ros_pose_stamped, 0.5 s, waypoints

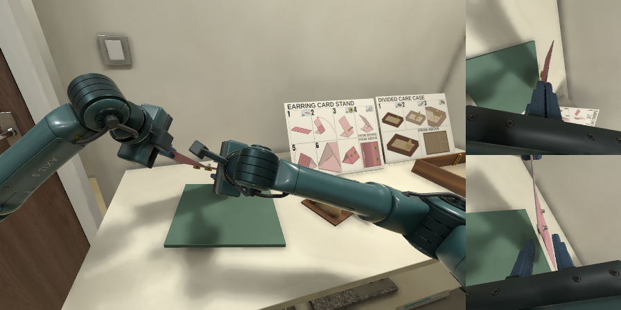R 562 24 166, 82 35 -46, 54 -20 81, 30. L 549 134 220, 70 -18 -69, 62 -32 71, 1. Base. Camera 121 -3 420, 90 -3 -44, -3 -100 0
right_pose: {position: {x: 0.5623, y: 0.0243, z: 0.1663}, orientation: {x: 0.607, y: 0.602, z: 0.482, w: 0.193}}
right_gripper: {position: 0.0296}
left_pose: {position: {x: 0.5492, y: 0.1335, z: 0.2199}, orientation: {x: 0.769, y: 0.504, z: 0.263, w: 0.291}}
left_gripper: {position: 0.0009}
base: {forward: 0.0000, left: 0.0000, turn_left: 0.000}

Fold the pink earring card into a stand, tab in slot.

right_pose: {position: {x: 0.5723, y: 0.0353, z: 0.1621}, orientation: {x: 0.605, y: 0.603, z: 0.482, w: 0.193}}
left_pose: {position: {x: 0.5492, y: 0.1334, z: 0.2200}, orientation: {x: 0.769, y: 0.504, z: 0.263, w: 0.291}}
left_gripper: {position: 0.0000}
